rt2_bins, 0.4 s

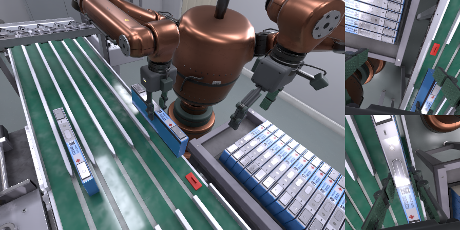R 569 -187 126, 0 0 -100, -71 71 0, 31. L 625 93 232, 0 0 -100, 71 -71 0, 138. Camera 1017 -113 577, -70 -2 -71, -15 98 11

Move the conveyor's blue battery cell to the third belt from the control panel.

0 151 121 128 128 128 128 255 128 128 128 128 128 128 0
